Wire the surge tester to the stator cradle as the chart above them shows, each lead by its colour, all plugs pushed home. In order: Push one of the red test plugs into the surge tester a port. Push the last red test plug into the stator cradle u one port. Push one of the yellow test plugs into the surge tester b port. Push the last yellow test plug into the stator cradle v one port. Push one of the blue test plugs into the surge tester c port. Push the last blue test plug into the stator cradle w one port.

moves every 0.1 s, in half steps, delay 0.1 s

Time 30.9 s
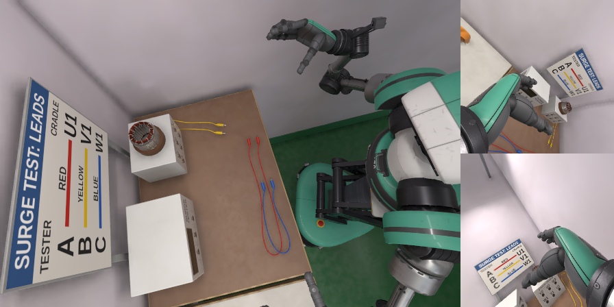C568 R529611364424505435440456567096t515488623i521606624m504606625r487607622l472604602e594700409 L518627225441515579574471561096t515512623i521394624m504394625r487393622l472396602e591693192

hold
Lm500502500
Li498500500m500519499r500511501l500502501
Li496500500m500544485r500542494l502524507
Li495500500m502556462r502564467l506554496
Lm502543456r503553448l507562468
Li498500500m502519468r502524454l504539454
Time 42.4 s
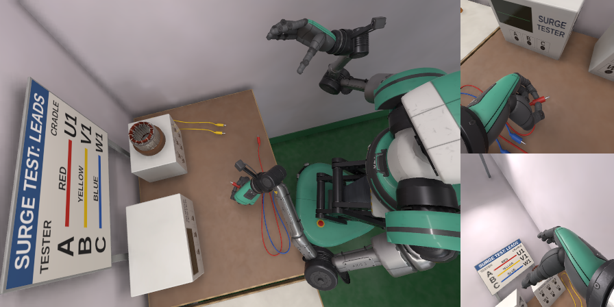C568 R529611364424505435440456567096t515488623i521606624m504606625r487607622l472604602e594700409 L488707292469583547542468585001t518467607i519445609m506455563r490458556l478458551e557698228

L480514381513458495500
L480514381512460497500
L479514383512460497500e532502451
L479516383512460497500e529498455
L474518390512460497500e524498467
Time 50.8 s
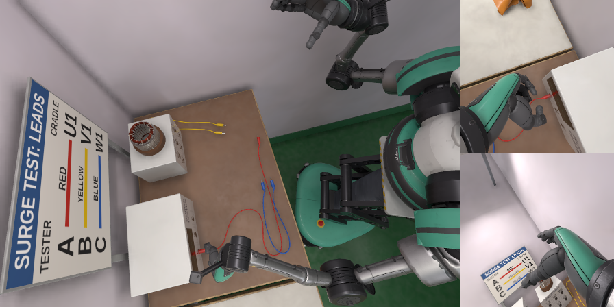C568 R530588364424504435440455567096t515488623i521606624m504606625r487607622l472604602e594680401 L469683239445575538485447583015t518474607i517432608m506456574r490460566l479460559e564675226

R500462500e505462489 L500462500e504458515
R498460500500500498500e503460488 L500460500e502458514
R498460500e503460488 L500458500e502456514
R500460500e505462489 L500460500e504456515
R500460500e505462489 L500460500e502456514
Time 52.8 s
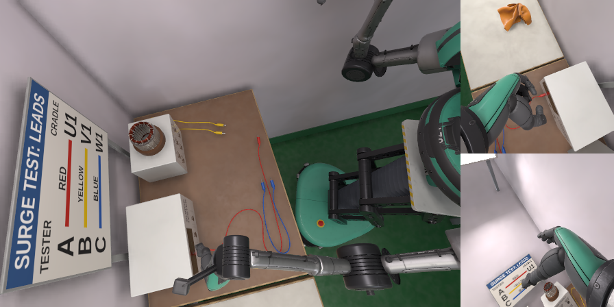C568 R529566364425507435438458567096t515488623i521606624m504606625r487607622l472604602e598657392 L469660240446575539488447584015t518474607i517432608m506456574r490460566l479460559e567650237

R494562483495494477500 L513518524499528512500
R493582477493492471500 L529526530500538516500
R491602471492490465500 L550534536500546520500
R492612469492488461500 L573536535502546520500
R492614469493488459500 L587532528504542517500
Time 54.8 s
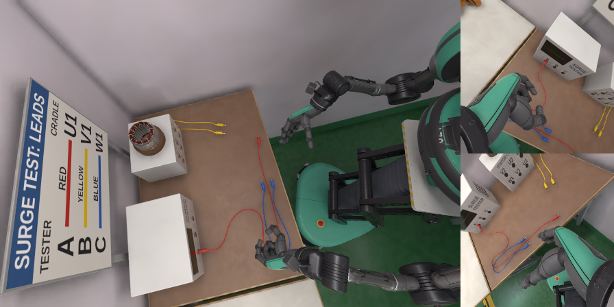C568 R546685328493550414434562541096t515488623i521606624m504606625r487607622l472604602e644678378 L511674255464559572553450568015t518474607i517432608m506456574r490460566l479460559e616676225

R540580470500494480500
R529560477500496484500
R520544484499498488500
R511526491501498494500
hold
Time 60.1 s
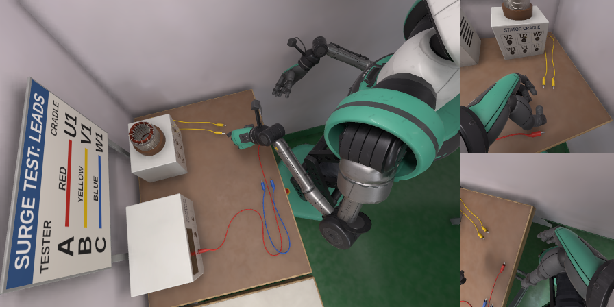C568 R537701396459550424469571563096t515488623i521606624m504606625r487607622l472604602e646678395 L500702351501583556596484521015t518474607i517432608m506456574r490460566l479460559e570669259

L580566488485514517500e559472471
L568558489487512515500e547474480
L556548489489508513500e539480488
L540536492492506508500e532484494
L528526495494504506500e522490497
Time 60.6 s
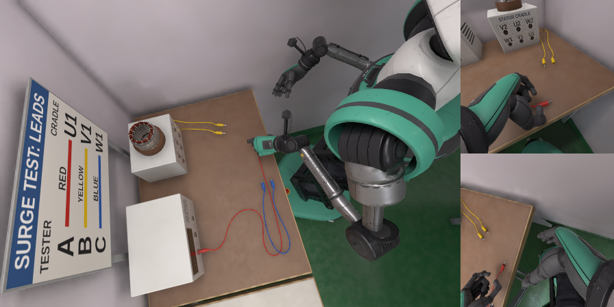C568 R538701396459550424469571563096t515488623i521606624m504606625r487607622l472604602e646678395 L516717348496589546599499512015t518474607i517432608m506456574r490460566l479460559e583663254

L514512497e510496500
Le502500500
hold
hold
hold
L489506511
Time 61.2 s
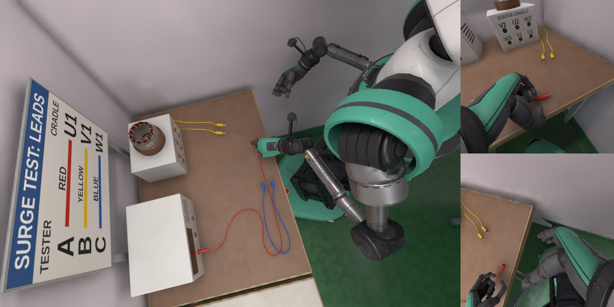C568 R538701396459550424469571563096t515488623i521606624m504606625r487607622l472604602e646678395 L518719348495589545599500511015t518474607i517432608m506456574r490460566l479460559e584662254

L479514519
L479520519500502500500
L483524515
L490522508
L498520502
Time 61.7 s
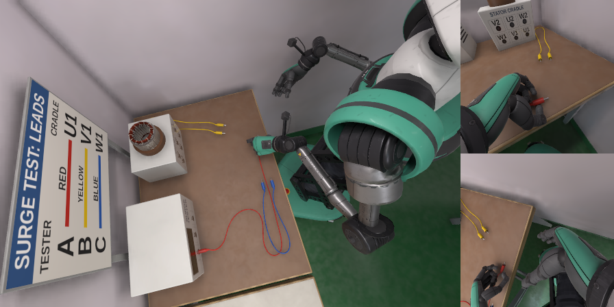C568 R537701396459550424469571563096t515488623i521606624m504606625r487607622l472604602e646678395 L514724352495589545599500510015t518474607i517432608m506456574r490460566l479460559e581667259

L500516500
L500512498
hold
hold
Lt500497500i501503500
Lt500495500i501506500
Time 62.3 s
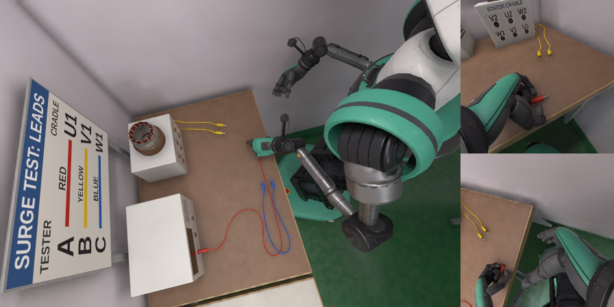C568 R538701396459550424469571563096t515488623i521606624m504606625r487607622l472604602e646678395 L514727352495589545599500511015t518474607i517432608m506456574r490460566l479460559e581667259

hold
Li500506500
Lt500498500i500506500
Li501506500
Lt500498500i501506500
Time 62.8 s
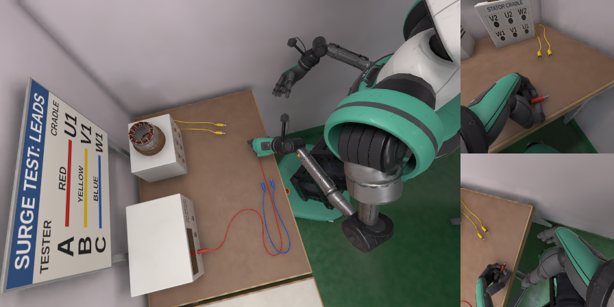C568 R538701396459550424469571563096t515488623i521606624m504606625r487607622l472604602e646678395 L514727352495589545599500511005t518469607i518441608m507456574r490460566l479460559e581667259

Lt500496499i501506499
Lt500497498i500504498
Lt501490495i502509494m500500498r500500498l500500498
Lt502485492i503514491m500500497r500500497
Lt502484491i503516489m500500497l501500497
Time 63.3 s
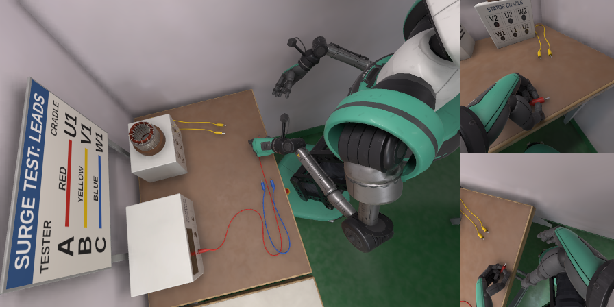C568 R538701396459550424469571563096t515488623i521606624m504606625r487607622l472604602e646678395 L514727352495589545599500511001t518467606i519445608m507456573r490460565l479460559e581667259

Li503516490m500500497r500500497
Lm500500497r500500497l501499498
Lm500500497l500500498
Lm500500497r500500497l500500498
L500498500
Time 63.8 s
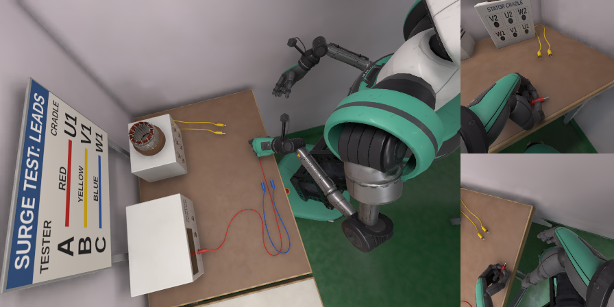C568 R538701396459550424469571563096t515488623i521606624m504606625r487607622l472604602e646678395 L514727352495589545599500511001t518466606i519445609m507456568r490460561l479460555e581667259

Lm500500497r500499497l500499498
hold
Lm500500497r500499498l500499498
hold
Lm500499498r500499498l500499498
hold
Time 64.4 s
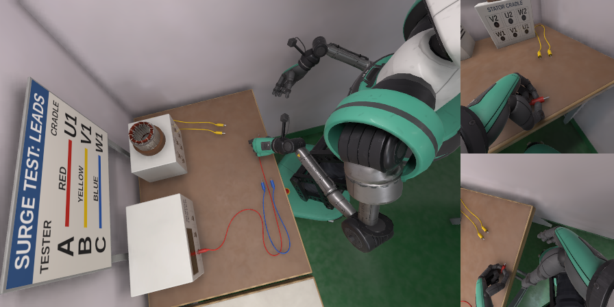C568 R538701396459550424469571563096t515488623i521606624m504606625r487607622l472604602e646678395 L514726352495589545599500511001t518466606i519445609m507455563r490458556l478458551e581667259

hold
L500494500r499498499
L498486502
L496480502500496498500
L488474501502488494500
L470456503503474488500
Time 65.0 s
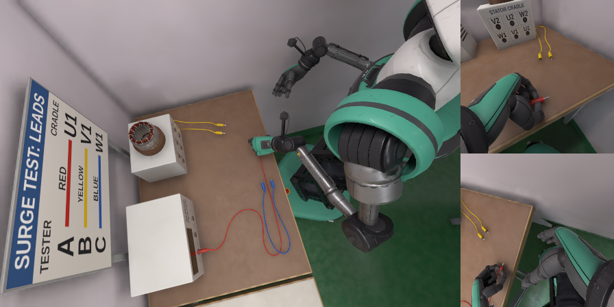C568 R538701396459550424469571563096t515488623i521606624m504606625r487607622l472604602e646678395 L512722352495589545599498515001t518466606i519445609m507455563r489457556l478458551e581667260

L452440508507460482500e482530547
L436446511511448479500e449538553
L428462512513442477500e427540558
L422474512515438475500e427536568
L420478512517438475500e425528572
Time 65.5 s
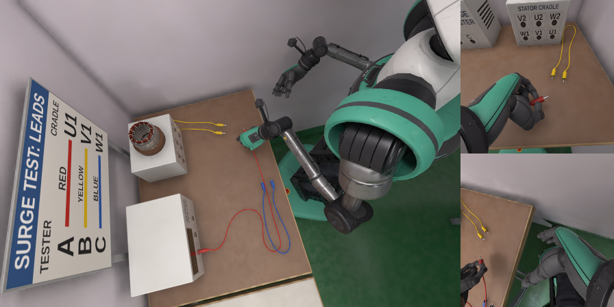C568 R538701396459550424469571564096t515488623i521606624m504606625r487607622l472604602e646678395 L495711355488585551579477557001t518466606i519445609m507455563r489457556l478458551e569677275

L421482514519440477500e417518564
L419488514519440479500e415510560
L411496514523438483500e423502560
L403508519525438487500e424494552
L397516517526438491500e431490556
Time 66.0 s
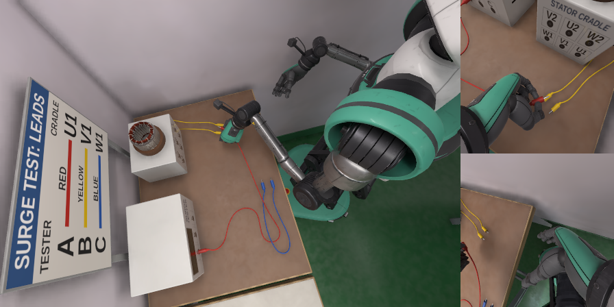C568 R538701396459550424469571564096t515488623i521606624m504606625r487607622l472604602e646678395 L471709359471577557530451582001t518466606i519445609m507455563r489457556l478458551e548679291

L393518515528438493500e447488567
L397522513528442495500e458486572
L404524509524450497500e459482564
L424522500516464499500
L442520493510476501500
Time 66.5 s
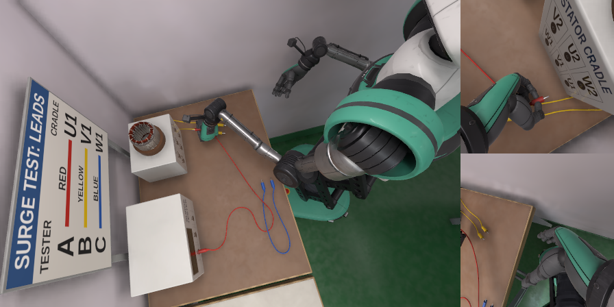C568 R537701396459550424469571563096t515488623i521606624m504606625r487607622l472604602e646678395 L444715362447567552488433574001t518466606i519445609m507455563r489457556l478458551e535674308

L457516490506484502500
L472512493504490502500
L486506495
L496502498
hold
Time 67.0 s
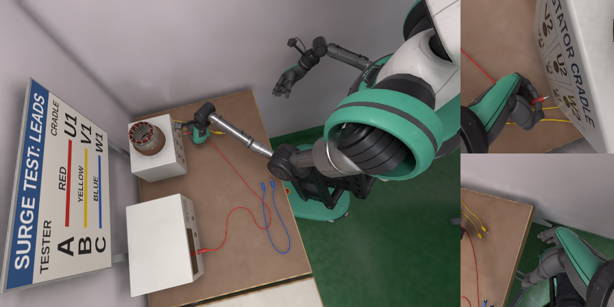C568 R537701396459550424469571563096t515488623i521606624m504606625r487607622l472604602e646678395 L437717360442565550483431570001t518466606i519445609m507455563r489457556l478458551e532672310

L500500500500500500500
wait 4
L496500496502506496500
L492500492502512492500
L488500493
L488500495
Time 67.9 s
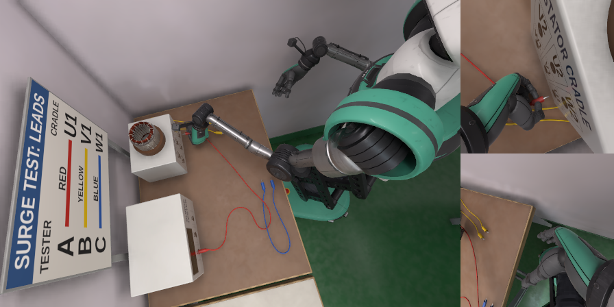C568 R538701396459550424469571563096t515488623i521606624m504606625r487607622l472604602e646678395 L436718360447566553484431570001t518466606i519445609m507455563r489457556l478458551e530671309

L488500497
L488498497
L488498497
L490500497
hold
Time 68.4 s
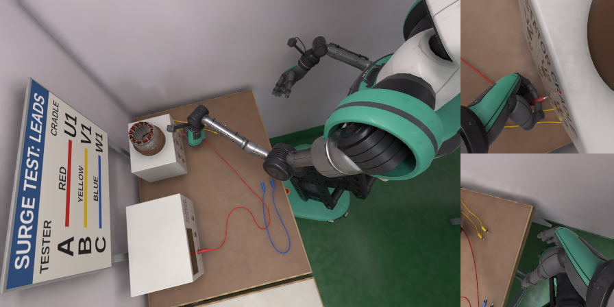C568 R538701396459550424469571563096t515488623i521606624m504606625r487607622l472604602e646678395 L434718359447566553484431570001t517466606i518445609m507455563r489457556l478458551e528670310

hold
hold
L498498498
L504498500
L508500502
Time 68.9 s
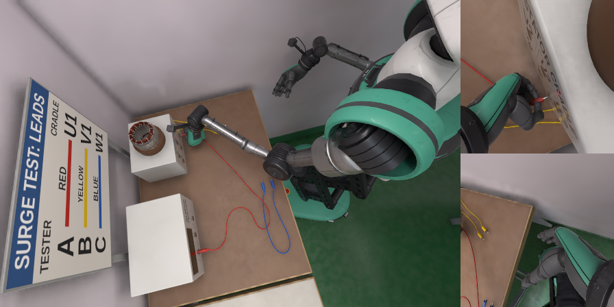C568 R538701396459550424469571563096t515488623i521606624m504606625r487607622l472604602e646678395 L434718359447566553484431570001t517466606i518445609m507455563r489457556l478458551e528671310

L512500503
L510498503
hold
hold
hold
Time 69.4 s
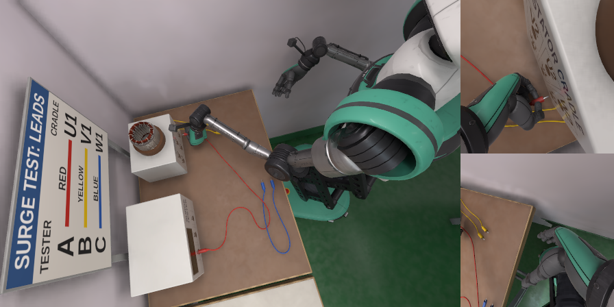C568 R538701396459550424469571563096t515488623i521606624m504606625r487607622l472604602e646678395 L435718359447566553484431570001t518466606i519445609m507455563r489457556l478458551e529671310

L498504500
L496506500
L492504498
L488500497
L488498497
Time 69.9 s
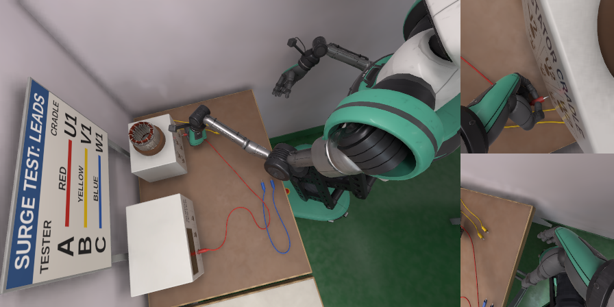C568 R538701396459550424469571563096t515488623i521606624m504606625r487607622l472604602e646678395 L434719359447566553484431570001t518466607i519445609m507455563r489457556l478458551e528671310

L490500497
hold
hold
hold
L494496496502506492500t502482489i504518487
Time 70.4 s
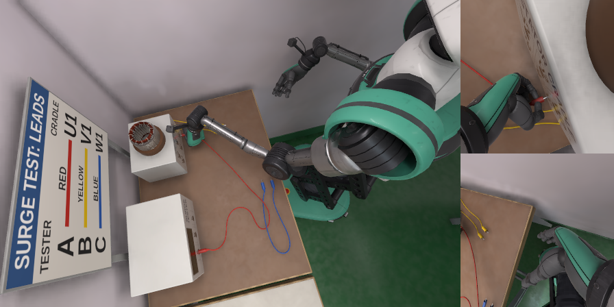C568 R538701396459550424469571563096t515488623i521606624m504606625r487607622l472604602e646678395 L433719359447566553484431570001t518466607i519445609m507455563r489457556l478458551e527670310

L490494495503510484500t503478486i505521483
L484496493
L482498495502502496500
L480498493
L476498493
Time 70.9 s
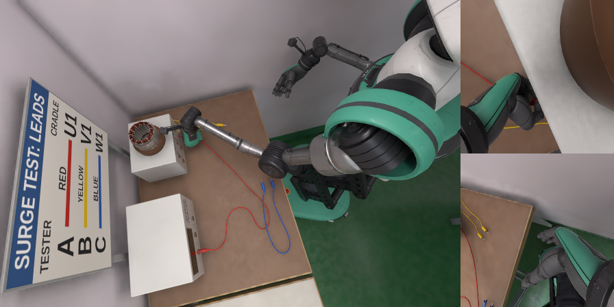C568 R538701396459550424469571563096t515488623i521606624m504606625r487607622l472604602e646678395 L431718358455569557482431570001t517466606i519445609m507455563r489457556l478458551e523667311

L474498493
L476498493
L476500493
L480500493
L486498495
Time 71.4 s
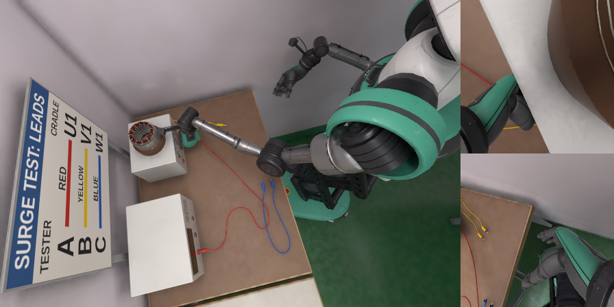C568 R538700396459550424468571563096t515488623i521606624m504606625r487607622l472604602e646678395 L430718358455569557481431570000t515465606i518445609m507455563r489457556l478458551e522666312

L494498496
L500500498
L504500500
L504498500
hold
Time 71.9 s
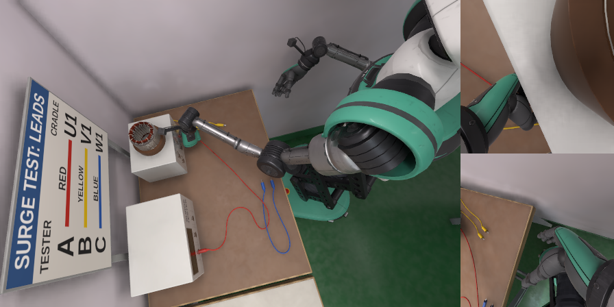C568 R537701396459550424469571563096t515488623i521606624m504606625r487607622l472604602e646678395 L430718358455569557482431570001t516466607i519445609m507455563r489457556l478458551e523667311

hold
L498500498t504478485i505522483
L494500496t503482489i504518487
Lt501494497i501507497
Lt500501500i500499500
Lt500502500
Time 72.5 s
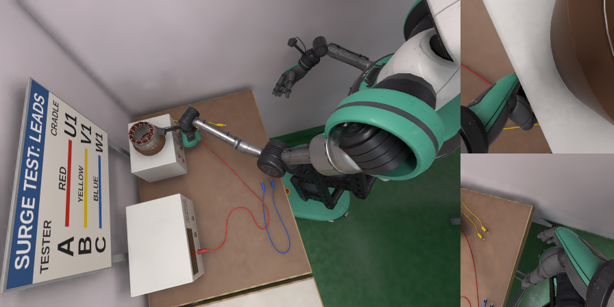C568 R538701396459550424469571563096t515488623i521606624m504606625r487607622l472604602e646678395 L430718358455569557482431570001t516466607i518444609m507455563r489457556l478458551e523667311

Lt500502500i500498500
Lt501503500i500498500
L498500500t501506500i499493499m500500502r500501501l500501501
Lt501511501i499489499m500501506r500501502
Lt501508501i499491499m500502507r500502506l501502505
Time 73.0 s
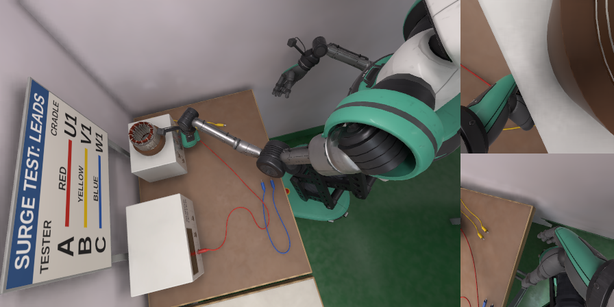C568 R537701396459550424469571563096t515488623i521606624m504606625r487607622l472604602e646678395 L429718358455569557482431570009t516471607i518439609m507455564r490457556l478459551e522667311

Lt501502499m500501507r500501504l501501504
Lt501497499m500500506r500502507l501501506
hold
Li500501500r500501504l500501504
L504496496l500500502
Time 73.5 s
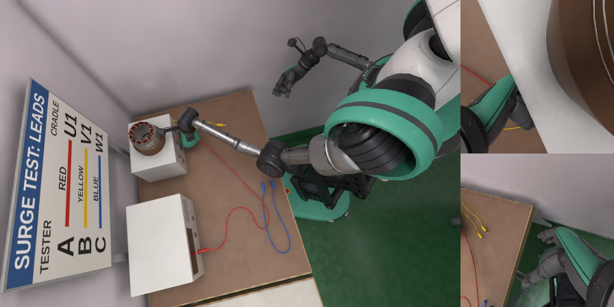C568 R537701396459550424469571563096t515488623i521606624m504606625r487607622l472604602e646678395 L429718358455569557482431570015t517474606i517432608m507456573r490460564l479460558e522667311

L508490494r500500501l500500501
L513484489e507508484
L519478489500502500500
L536466490498506500500
L550456494496514502500
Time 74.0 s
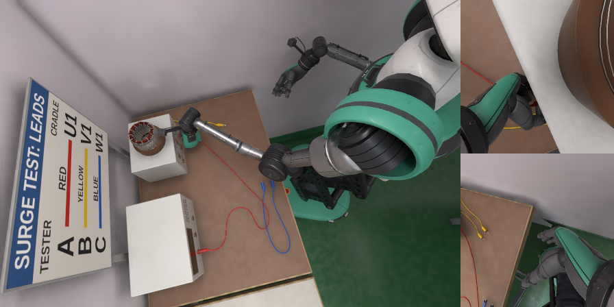C568 R537701396459550424469571563096t515488623i521606624m504606625r487607622l472604602e646678395 L433714355455569557482431570014t517474606i517433608m507456574r490460566l478461559e526670307

L546458498492534504500
L534468500488554507500
L520478501484564507500
L512484501484566509500e484492455
L510486503486566509500e480488455
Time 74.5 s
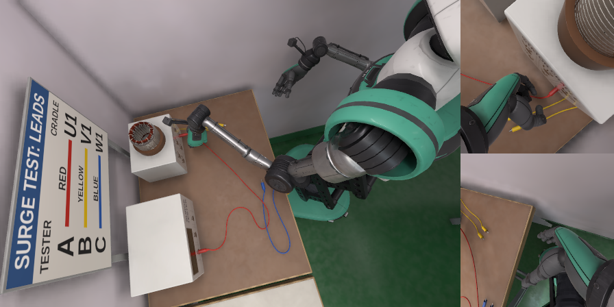C568 R538701396459550424469571563096t515488623i521606624m504606625r487607622l472604602e646678395 L443705355477573564517438577014t517474606i517433608m507456574r490460566l478461559e527671297

L512484503486566507500
L512484503484566507500
L510484505484566509500
L510486505487566511500
L512490505489566511500
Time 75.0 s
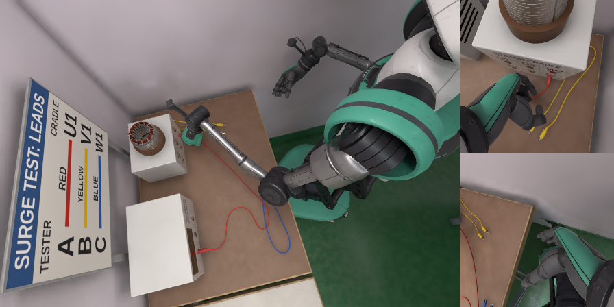C568 R538701396459550424469571563096t515488623i521606624m504606625r487607622l472604602e646678395 L447702356511581557565451558014t517474606i517433608m507456574r490460566l478461559e522667288

L514496505493566512500
L514500505497566514500
L516504505499566516500
L516508505501566516500
L518510505503566516500
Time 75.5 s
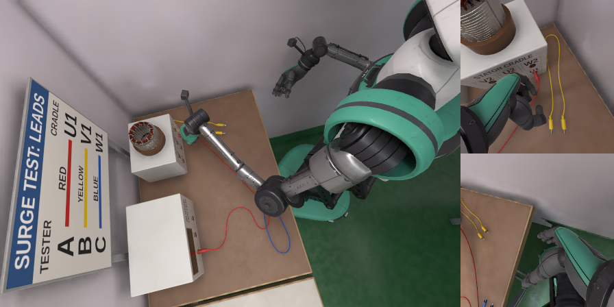C568 R538701396459550424469571563096t515488623i521606624m504606625r487607622l472604602e646678395 L452702357530587539593463510014t517474606i517433608m507456574r490460566l478461559e520664280

L516508505505564516500
L516508505505564516500
L518510505503566516500
L520514505505566516500
L518518505509566514500
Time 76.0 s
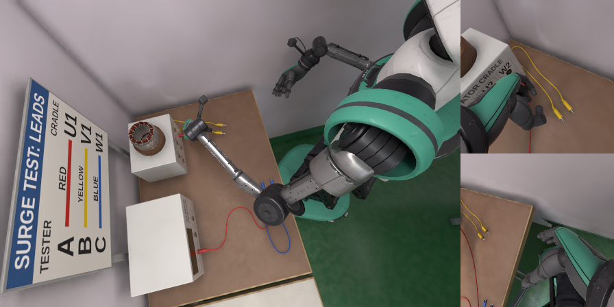C568 R538701396459550424469571563096t515488623i521606624m504606625r487607622l472604602e646678395 L457705358536591520585477452014t517474606i517433608m507456574r490460566l478461559e519661275

L518528503511564511500
L520534503512564509500
L520538505514566507500
L520536505514566507500
L518532503512556507500
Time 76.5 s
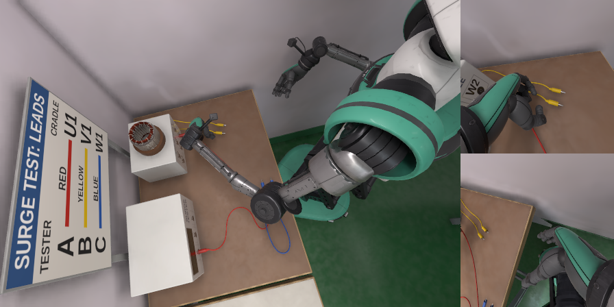C568 R538701396459550424469571564096t515488623i521606624m504606625r487607622l472604602e646678395 L462713359537592508542491410014t517474606i517433608m507456574r490460566l478461559e516661280

L514526503510546505500
L510520501508534504500
L508512502506524502500
L504506500502512502500
hold
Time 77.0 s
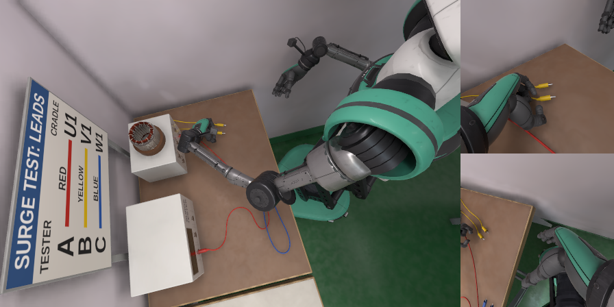C568 R537701396459550424469571563096t515488623i521606624m504606625r487607622l472604602e646678395 L465719359536593503509500400014t517474606i517433608m507456574r490460566l478461559e514660286

hold
L500500500
hold
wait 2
L512506505t500499500
L521512513500502500500
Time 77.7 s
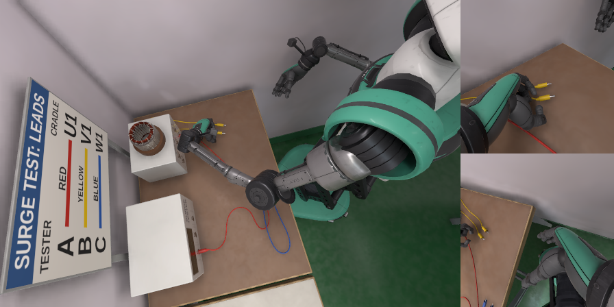C568 R537701396459550424469571563096t515488623i521606624m504606625r487607622l472604602e646678395 L466720359535593503509500400014t517474606i517433608m507456574r490460566l478461559e514661286

L521518513
L514520509
L508518502
L502514496
L500510492
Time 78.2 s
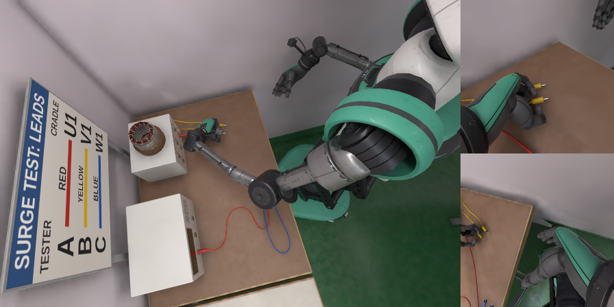C568 R538701396459550424469571563096t515488623i521606624m504606625r487607622l472604602e646678395 L470724361535593503508500400013t517473606i517433608m507456574r490460566l478461559e516662287

L500508492
L500506492
L500506492
L500506494
L502506496i500501499
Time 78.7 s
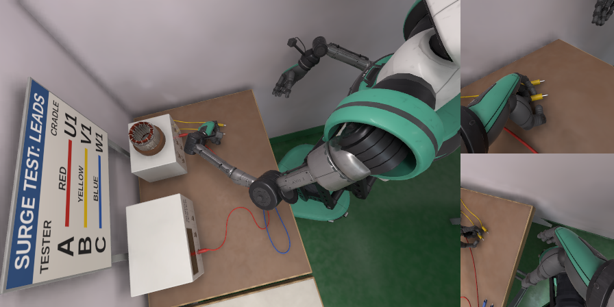C568 R538701396459550424469571563096t515488623i521606624m504606625r487607622l472604602e646678395 L469726359535593503508500400013t517473606i517433608m507456574r490460566l478461559e516663286

hold
L500500500i500501500
Lt500498500i500503500
Lt500495500i500505500
L500500500i501505500
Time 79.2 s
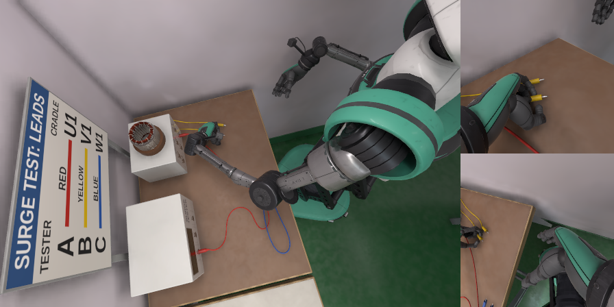C568 R538701396459550424469571563096t515488623i521606624m504606625r487607622l472604602e646678395 L470727359535593503508500400010t517471606i518436608m507456574r490460566l478461559e517663286

Li501505500
Lt500498500i501505500
Li500499500
Lt500498500
Lt500499499i500504499
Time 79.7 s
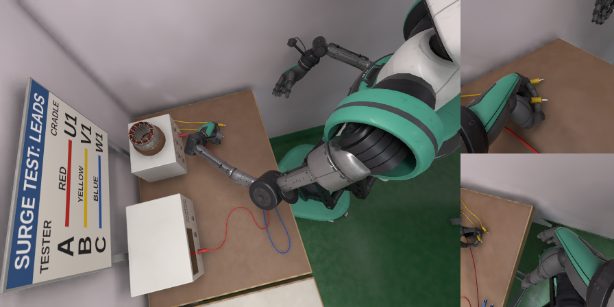C568 R538701396459550424469571563096t515488623i521606624m504606625r487607622l472604602e646678395 L470727359535593503508500400004t517467606i518438608m507456574r490460566l478461559e517663286

Lt501493496i502511495m500500498r500499498l501500498
Lt502489493i503515492m500500497r500500497
Lt502486493i503514492m500500497l501499497
Li501513493m500500497r500500497
Lm500500497r500500497l501500498
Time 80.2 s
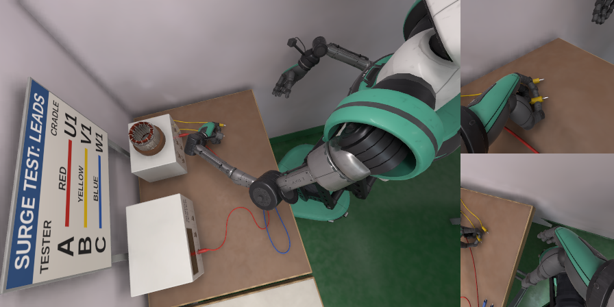C568 R538701396459550424469571563096t515488623i521606624m504606625r487607622l472604602e646678395 L470727359535593503508500400000t518465605i519444606m507456570r490460563l479460556e517663286

Lm500500497l500500498
L500498500m500500497r500500497l500500498
Lt501487492m500500497l500500498
hold
Lm500500497r500499498l500499498
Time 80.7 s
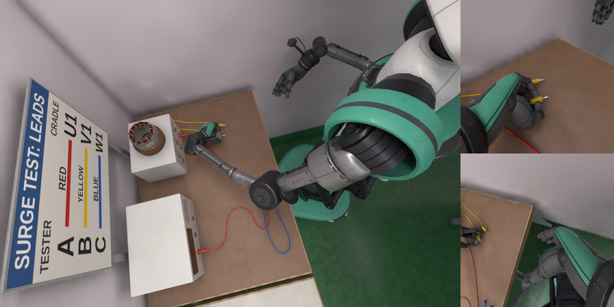C568 R537701396459550424469571563096t515488623i521606624m504606625r487607622l472604602e646678395 L470727359535593503508500400000t518465606i520443607m507456566r490460559l479460553e517663286

hold
hold
L500492500m500499499r500499498l500499498
L500486500
L502482494500494500500
L501476484500482500500t501487493r500498499
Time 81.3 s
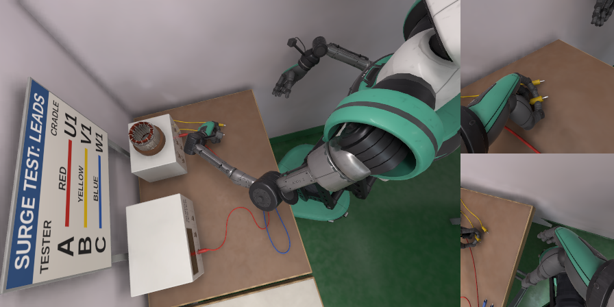C568 R537701396459550424469571563096t515488623i521606624m504606625r487607622l472604602e646678395 L470724359535593503510500400001t518465606i520443607m507455563r490458556l478458551e517663284

L502460466500462498500
L504448450498444498500
L505454440498436498500
L505466436500434496500
L505478436500434496500
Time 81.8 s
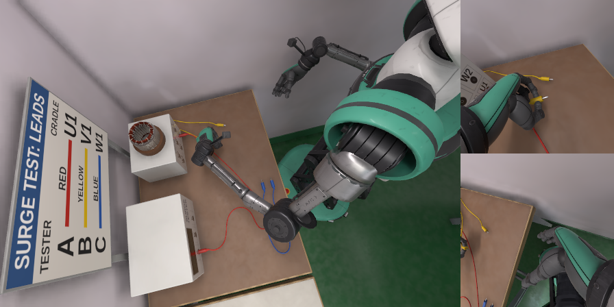C568 R538701396459550424469571563096t515488623i521606624m504606625r487607622l472604602e646678395 L470713346531593518556498417001t518465606i520443607m507455563r490457555l478458550e529660260

L505486436500434496500
L505490436498432496500
L505490436498432496500
L503488434498432496500e588522492
L503488434498432496500e591530509
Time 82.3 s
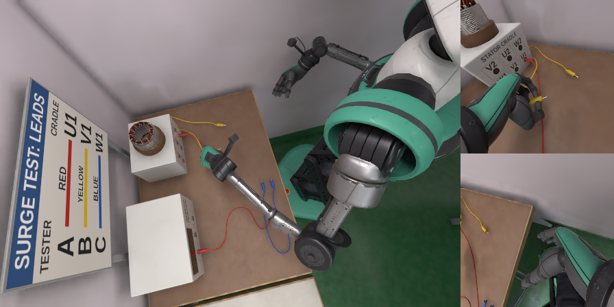C568 R538701396459550424469571563096t515488623i521606624m504606625r487607622l472604602e646678395 L471710329517593533594495466001t518465606i520443607m507455563r490457555l478458550e550660249

L503490434498432496500
L503490434498432496500
L503494432498432496500
L503496430498432496500
L504502424498432496500
